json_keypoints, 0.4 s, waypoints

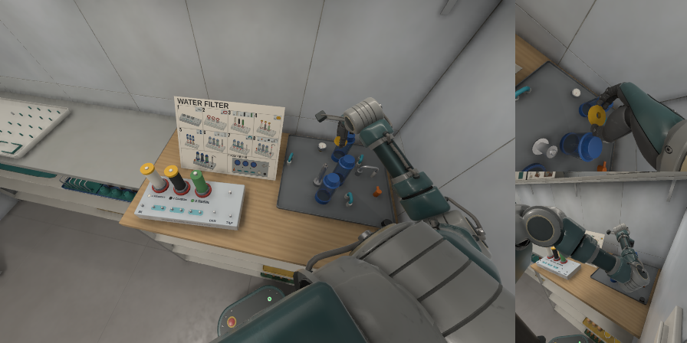R 431 -536 195, -7 -10 -99, 75 -66 1, 38, tips 14 20 124, 24 73 125, 6 74 125, -10 43 56, -22 42 51. Base. Head -27 56. Camera 115 -39 737, 50 -25 -83, -45 -89 0
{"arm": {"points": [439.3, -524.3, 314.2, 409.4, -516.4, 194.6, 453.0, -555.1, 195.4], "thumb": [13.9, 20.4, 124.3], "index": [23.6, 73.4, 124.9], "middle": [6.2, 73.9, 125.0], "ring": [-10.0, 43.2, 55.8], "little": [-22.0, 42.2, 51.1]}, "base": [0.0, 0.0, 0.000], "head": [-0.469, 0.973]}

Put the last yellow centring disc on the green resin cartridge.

{"arm": {"points": [477.5, -424.8, 337.2, 452.1, -430.0, 218.0, 492.3, -447.0, 218.2], "thumb": [15.1, 30.6, 122.4], "index": [23.3, 69.0, 124.6], "middle": [6.2, 69.9, 124.0], "ring": [-10.1, 43.1, 55.8], "little": [-21.4, 41.7, 51.2]}, "head": [-0.468, 0.972]}
